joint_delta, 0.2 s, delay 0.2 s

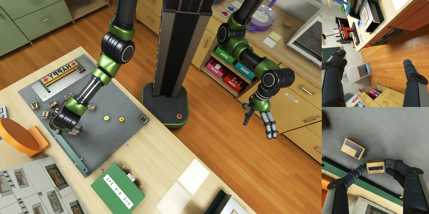R joints 37 18 57 -40 -58 -105, 457 -576 34, 0 0 -100, 9 100 0, 45, tips 0 -32 145, 12 31 147, -12 31 147. L joints 10 -12 124 0 -100 -1, 495 295 251, 77 14 -62, -61 -9 -78, 126, tips 0 75 145, 12 -74 147, -12 -74 147. Torso joints 766. Base. Camera 679 -203 869, -41 10 -91, 2 99 10

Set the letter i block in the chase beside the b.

R499502491497505506494t500505500i500495500m500495500 Li500500500m500500500 B500500500
